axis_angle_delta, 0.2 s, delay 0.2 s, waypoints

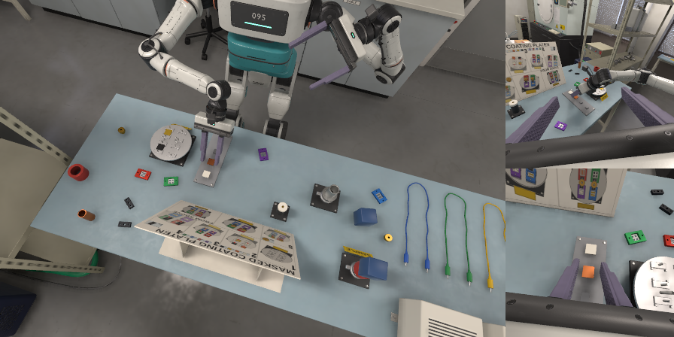R 608 -66 47, 57 -3 -82, -6 -100 0, 43. L 368 183 339, 53 -77 -35, -70 -64 33, 128. Base. Camera 982 147 910, -40 -5 -92, -23 97 4

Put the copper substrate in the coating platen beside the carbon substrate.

right position: 0.0 0.0 -1.2; rotation: -0.54 0.10 -0.83 0.5
left position: 0.0 0.0 0.0
base: 0.0 0.0 0.0
